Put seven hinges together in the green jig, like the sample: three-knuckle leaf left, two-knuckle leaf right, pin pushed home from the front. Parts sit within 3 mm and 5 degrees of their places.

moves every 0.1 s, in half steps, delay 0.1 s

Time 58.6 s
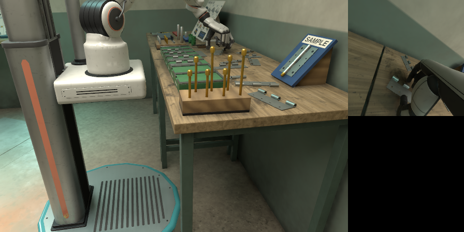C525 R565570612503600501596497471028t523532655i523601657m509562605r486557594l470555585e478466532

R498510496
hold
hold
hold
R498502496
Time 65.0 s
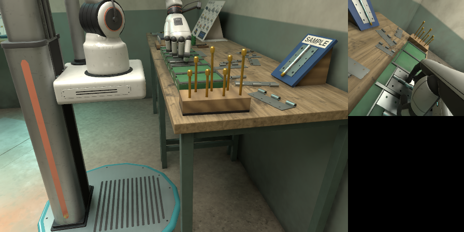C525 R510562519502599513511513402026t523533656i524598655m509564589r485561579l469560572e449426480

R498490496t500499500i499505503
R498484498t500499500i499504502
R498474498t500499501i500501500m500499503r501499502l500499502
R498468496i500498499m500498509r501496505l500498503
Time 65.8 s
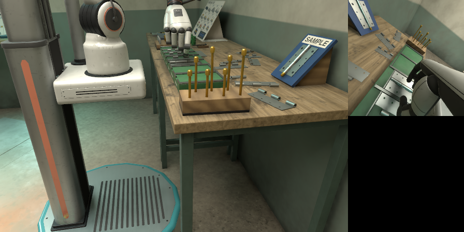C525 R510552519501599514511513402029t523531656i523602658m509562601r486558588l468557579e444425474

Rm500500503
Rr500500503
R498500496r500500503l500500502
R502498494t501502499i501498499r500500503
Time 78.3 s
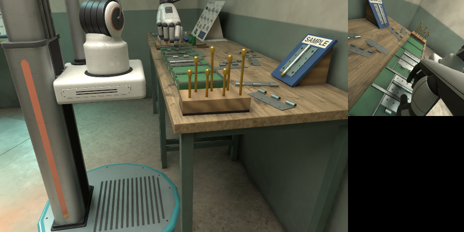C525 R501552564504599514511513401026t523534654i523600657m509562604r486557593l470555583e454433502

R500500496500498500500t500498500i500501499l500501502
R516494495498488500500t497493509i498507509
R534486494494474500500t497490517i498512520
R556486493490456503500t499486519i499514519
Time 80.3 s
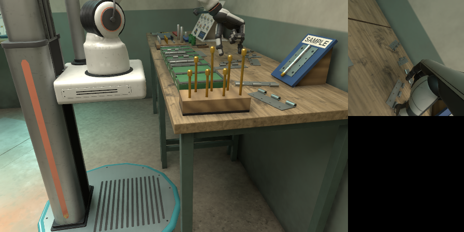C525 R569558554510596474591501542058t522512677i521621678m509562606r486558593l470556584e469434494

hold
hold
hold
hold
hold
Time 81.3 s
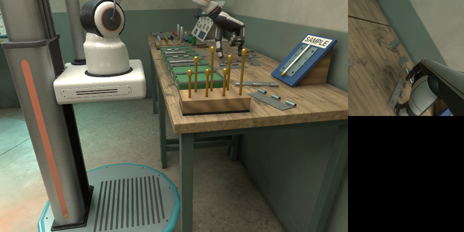C525 R570562555511596474592500539058t522512677i521621678m509562606r486558593l470556584e471435496

R498530496
R498520498
R498512496
hold
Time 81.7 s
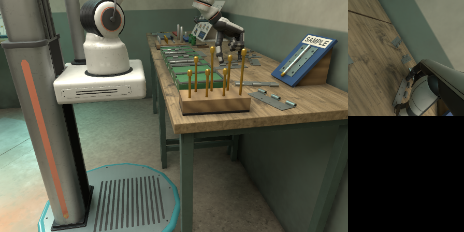C525 R570567555511596475592500539058t521511677i521620678m509562606r486558593l470556584e473437498

Rt501501500
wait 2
R498508496
R498506496t501503500i501498500
Rt501505500i501495500
hold
Rt501505500
R496506494t501505500i500495500
Rt501505500i500495500
Rt501505500i500495499
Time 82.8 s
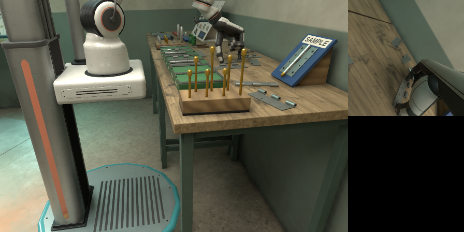C525 R570567555511596475592499539054t520514676i521617678m509562606r486558593l470556584e473437499

R498506496500502500500t501505500
Rt501503500i501498500
Rt502508500i501495501m500500498r500500499l501500499
Rt502512500i501490500m500499495r500500496l501500496
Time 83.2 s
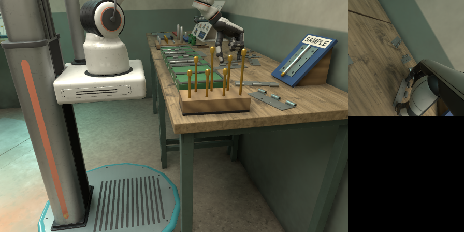C525 R570567555511596474592500538050t520516676i521613677m509562606r486558593l470556584e473437499

Rt502514499i502487499
R496506496i501488499m500500495r500500496l501501496
R494506504i501489497m500500495r500500496l501501496
R493506514t501510500i501490498r500500496
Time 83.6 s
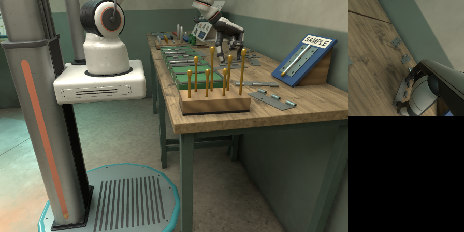C525 R570567555511596474593499538047t520519676i521612678m509562599r486557589l470556580e473437499

R493506520t502508500i501492498m500500496r500501496l500501497
R493504520t504507500i501494499m500500496r500501496l500501497
R495504512t505506500i501496500m500500496
Rt505505500i501498500m500501499r499502498
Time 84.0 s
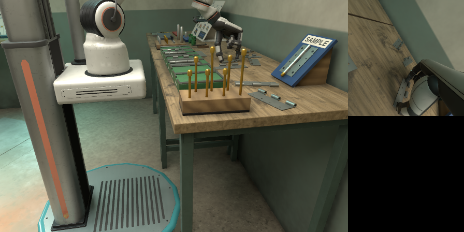C525 R569567559511596474592500538047t518518677i521611677m509562594r486558584l470558575e474438501

Rt504504500m500501502r499501501l500500502
Rt504503500i500499500m500500504r499500503l500499503
Rt503502500
R498502496t501501500i500499500m500500499r500500499l500500499
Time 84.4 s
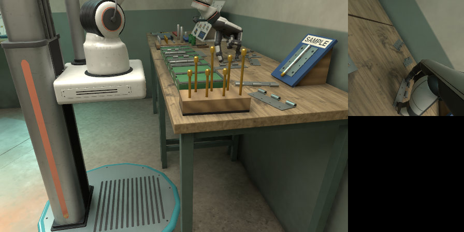C525 R569567560511596474592500538048t519518677i521611677m509562596r486559585l469557577e474438501

R498498496t500499500i500501501m500500497r500501497
R498492496t500498500i500502501
R498486496t500497500i500503501r500500499l501500499
R498478498t501496500i500505500m500500505r500499503l501500502
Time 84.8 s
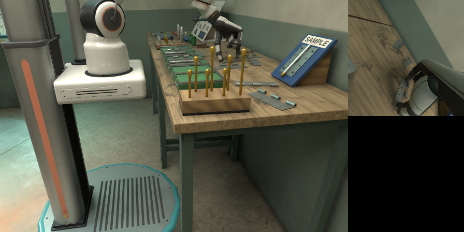C525 R569566560511596474592500538050t519516677i521613678m509562593r486559583l469557576e473438500

R498470498502502500500t502504500i500497495m500500512r500498511l501498509
R496472496504514498500t503509494i501490484
R496480494506530498500t502513485i502486480
R494486494508546496500t502510483i501495490
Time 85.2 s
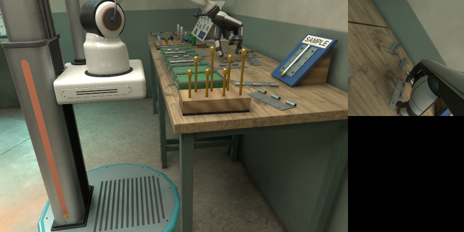C525 R569561559510597476595498531040t522523674i522605667m509562605r486557593l470555584e471436499

R494490494510558493500t500503492i501497494
R492492492512568493500t501504491
R492494492514574493500t501506493i500499500
R492496492514578491500t501508493i500498502m500500497r500500497l500500498
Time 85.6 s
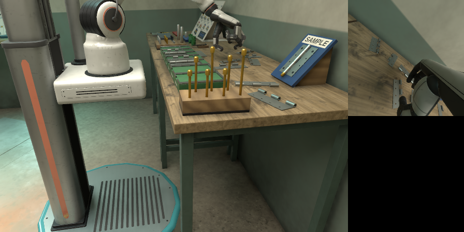C525 R568558559504598482599493485029t523531658i523600657m509562605r486557594l470555584e471438503

R489500491512580491500t499500500i500501500m499500500r500500501l501500500
R487502491512578493500t499498504i500498498m500500499r500500499l501500500
R489504491512576493500t500502500i501494496m500500497r500501497l501501497
R490508493512568495500t501499499i500500499m500500501r500500501l500500501
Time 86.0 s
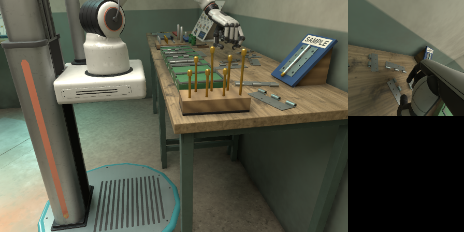C525 R566558558502600491573493433026t523533657i523599657m509562604r486557593l470555584e475444510

R490514493510560495500
R494520492506542498500l500500502
R496524494504526500500t500499500
R496518494502514500500
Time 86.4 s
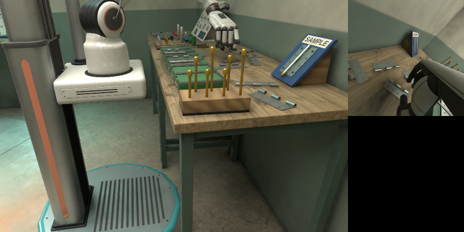C525 R564561557503600497542496409027t524533655i523600657m509562605r486557594l470556585e480450515

hold
hold
hold
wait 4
R510510497502498500500
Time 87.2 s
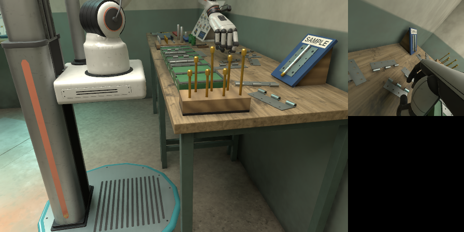C525 R564562557503600497539496408027t524533655i523600657m509562605r486557594l470556584e482452516

R522520499
R524530497500496500500
R518532497
R508532498
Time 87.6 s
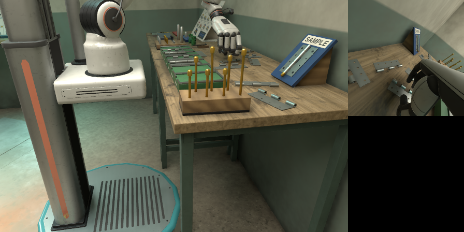C525 R568567557503600497541497409027t524533655i523600657m509562605r486557594l470556584e484454517

R502530498
R498522498
R498516496
R498508496
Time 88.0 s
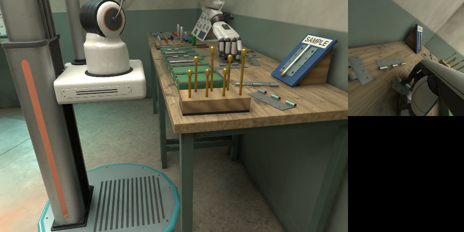C525 R569573557503600498541497409027t524533655i523600657m509562605r486557594l470556584e486457519

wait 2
R498502496
Rt500505501i500497500
R498500496t501507500i501495500
Ri501495500
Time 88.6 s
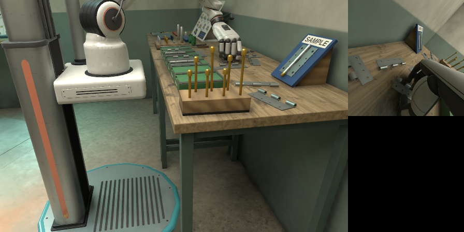C525 R569573557503600498541497409024t523535655i524598657m509562605r486557594l470556584e486458519

Ri501495500
Rt500501499i500497499r500500499
Rt500507497i501492496m500500496r500500496l501500497
Rt501513495i502487494
Rt501515495i502486494m500500495r500500496l501501496
Rt502516495i503486495m500500495r500500496l501501496
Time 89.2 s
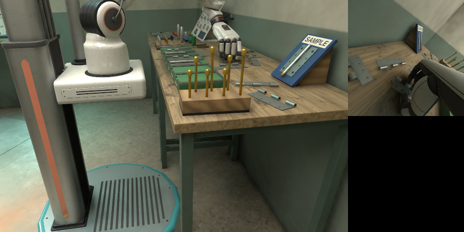C525 R569573557503600498541497409020t524537654i524594655m509562602r486557591l470556582e486458519

R498498496i502486495r500500496
R498494496t502517494m500500496r500501496l500501497
R498488498m500500496r500501496l500501497
R496480498
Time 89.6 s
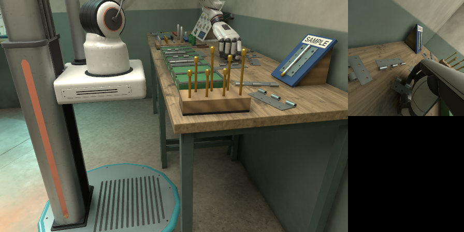C525 R569572557503600498541497409019t524537656i524593655m509562597r486557586l470557578e486457519

R486470501502500500500i502487496m500500496r500501496l500501497
R472460506502502500500t502518492m501500496l500501497
R451458515502506500500
R429464522504508502500m500502498r499502498l500501498
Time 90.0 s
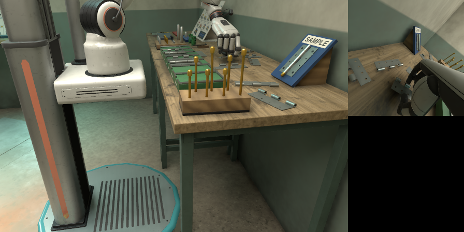C525 R567566558503600499540498408019t523537656i524593656m509562592r486558582l469559574e483454517

R415470527504510502500
R408472529504510502500
R404478534506510504500m500500499r500502499
R404482532506510504500
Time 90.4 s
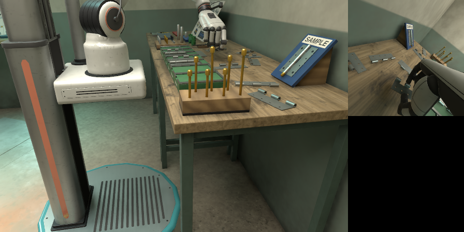C525 R550559565503600502534501406020t523537656i524593656m509564590r486560580l469560572e475448516

R402484532504512504500
R402484532506512504500
R400488532506510504500
R402490532506510504500
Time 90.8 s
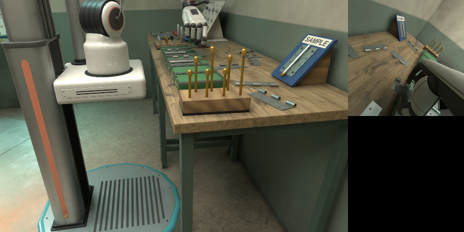C525 R529555572502600506526505404020t523537656i524593656m509564589r486561579l469560572e466444516

R402494532506510506500
R406498531506510506500
R417504527504510504500
R429510522504508504500
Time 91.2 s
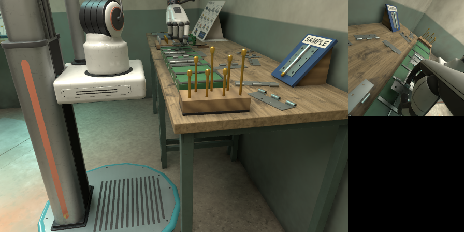C525 R506554581501599511517510402020t523537656i524593656m509564589r486561579l469560572e458442517

R455516515
R472520508502502502500
R488514501502502502500
hold
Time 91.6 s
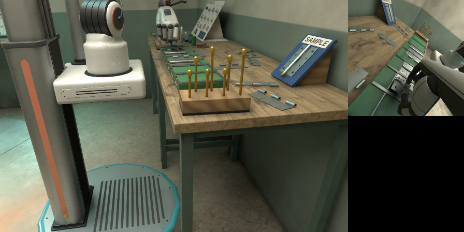C525 R498557584501599512514511402020t523537656i524593656m509564589r486561579l469560572e456442519

Rt503518492i502488496
hold
hold
hold
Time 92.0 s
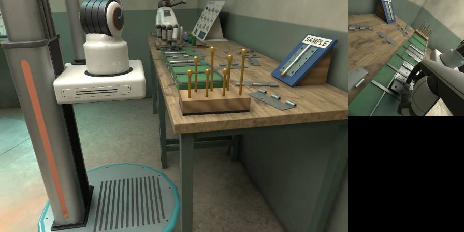C525 R498557584500599512514512402020t523538656i524593656m509564589r486561579l469560572e456442518

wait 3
R498502498502502498500
R500506498504506496500
R500510498
R500514498502504498500
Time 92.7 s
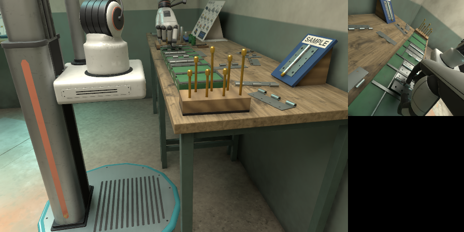C525 R498558585502599514512513402020t523538656i524593656m509564589r486561579l469560572e456442518

R498516498
R498514496
R498510496
R498508496t503514494i501491497
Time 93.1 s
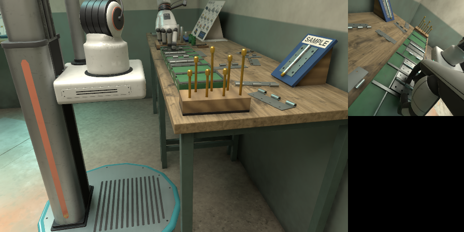C525 R498561585503599514510514402020t523538656i524593656m509564589r486561579l469560572e457443519

R498506498t501505498i500497499
Rt500499500i500501500
Rt499499500
Rt499498500i500502501
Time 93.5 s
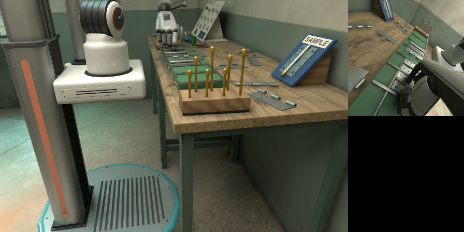C525 R498562585503599514510514401021t524537656i524593655m509564589r486561579l469560572e457443520

Rt499497500i499503501
Ri499505501
Rt500498500i499506501
hold
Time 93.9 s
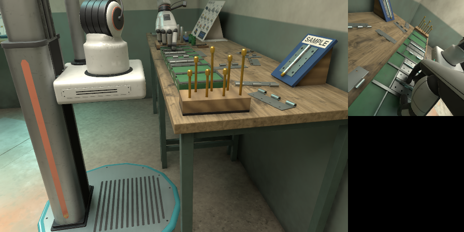C525 R498562585503599514511514401024t523534656i524595655m509564589r486561579l469560572e457443520

Ri499505502
R498504494i499505502
R498500494
R498494496
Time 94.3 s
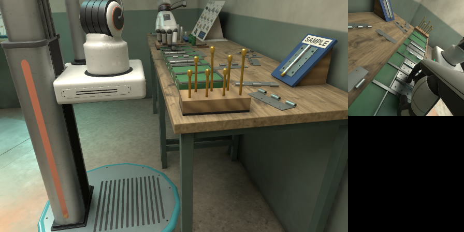C525 R498562585503599514511514401026t523533656i524597655m509564589r486561579l469560572e457443520

R498484496i500503502r501500500l499500500
R500474496m500500501r501500501l500500501
R498468496t500501499i500498499m500499507r500500504l500499502
R498468498m500497510r499499506l501498504
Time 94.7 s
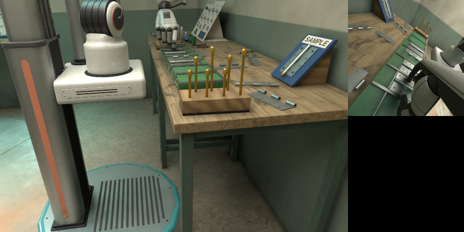C525 R498558585503599514511514402028t523533656i524602657m509564589r487561580l468560572e456442518

R498474498i500498499m500498511r499497510l501498506
R498482498m500500509l502496506
R498492496m500501506r499500504l501498507
Rr500500503l501499506
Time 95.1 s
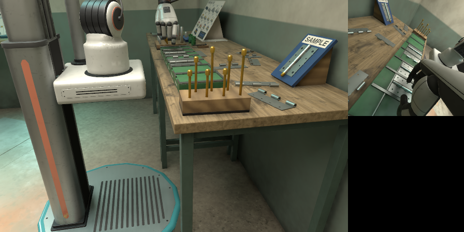C525 R498553585503599514511514402025t523534655i524599656m509561602r486558590l469557579e456441516

Rm500500502l500500503
Rr500498503l500500502
R502500496t500498500i500502500
R516494491500494500500r500499501
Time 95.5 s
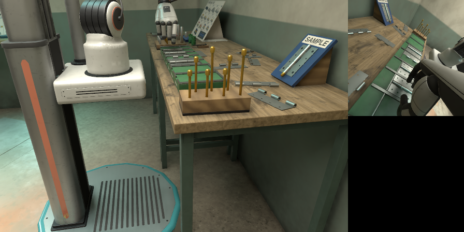C525 R498552585503599514511514402025t523534655i524599656m509562605r486558593l469555584e456440516

R535488484500486500500l501500500
R557490475498478498500
R574496468498470498500
R586500465498466498500
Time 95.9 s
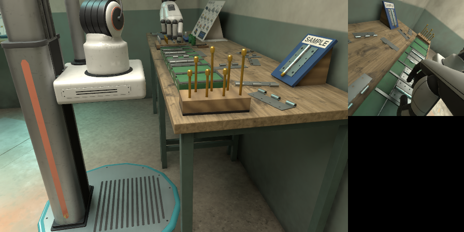C525 R506550582502599514520513403028t523532655i523601656m509562605r486557594l470555584e457439514

R592500461498464498500
R594504459498464496500
R596506458498464496500
R596506460498464494500
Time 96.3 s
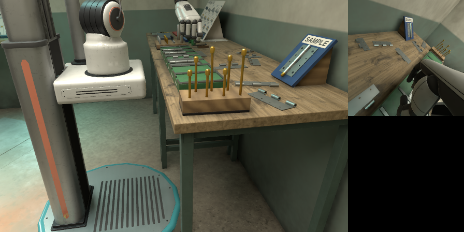C525 R525551574498599513545512412028t523532655i523601656m509562605r486557594l470555584e461437509

R594506461498464494500
R596506460498462494500
R594508461498464496500
R594510461498464496500
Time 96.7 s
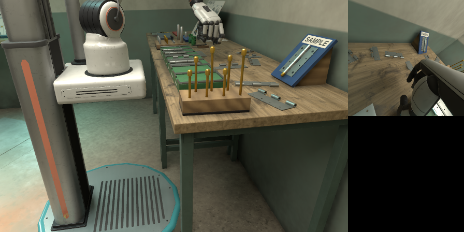C525 R547552566497599510568510428028t523532655i524601656m509562605r486557594l470555584e466437504

R596510460498464494500
R594510461498464494500
R596512458498462494500
R592514461500464494500
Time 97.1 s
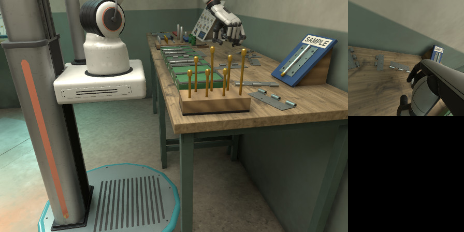C525 R568554558495600506586507449028t523532655i524601656m509562605r486557594l470555584e472438500

R590516463500466494500
R582518465500470494500
R570520470500474496500
R551520477500480496500
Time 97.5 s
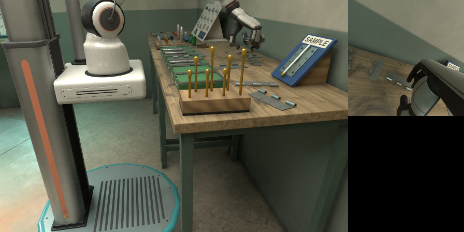C525 R587558550495600503596505473028t523532655i524601656m509562605r486557594l470555584e481441497

R531520486502488496500
R514514493502494496500
hold
hold
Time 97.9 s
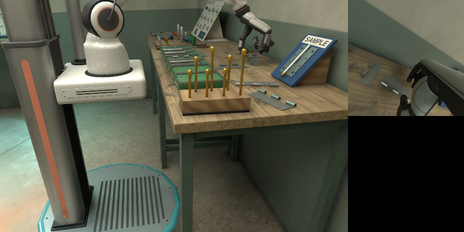C525 R596562547496600503599504484028t523532655i524601656m509562605r486557594l470555584e486443496

hold
hold
hold
hold
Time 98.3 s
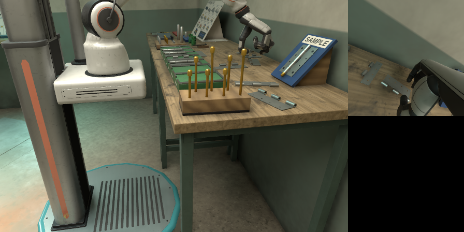C525 R595562547497600503599504484028t523532655i524601656m509562605r486557594l470555584e486443496

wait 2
R506508508500502500500
R511518517
R511528519500502500500
R509532518500502498500
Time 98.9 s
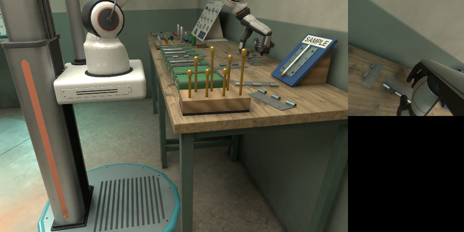C525 R597564549496600503598504483028t523532655i524601656m509562605r486557594l470555584e488445498

R505532510502502498500
R500530502
R498524496
R498518496
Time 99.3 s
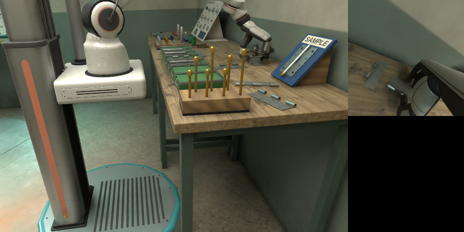C525 R599572551497600503598504482028t523532655i524601656m509562605r486557594l470555584e492450501

R498510496
hold
Ri499501501
hold
